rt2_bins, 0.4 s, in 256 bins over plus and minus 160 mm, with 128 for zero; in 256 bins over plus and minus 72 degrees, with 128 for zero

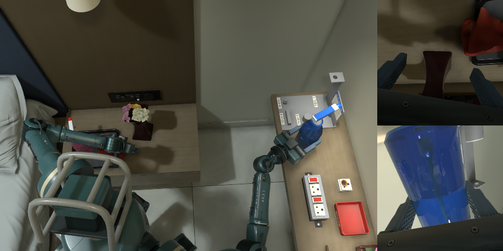R 736 -297 890, 96 -28 2, 28 96 0, 70. L 341 332 523, 33 14 -94, -37 93 1, 100. Base. Camera 57 -359 2110, 31 31 -90, 65 -76 -3

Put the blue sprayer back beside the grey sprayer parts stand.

0 128 128 122 128 128 128 108 127 128 129 127 129 127 23 128 128 128
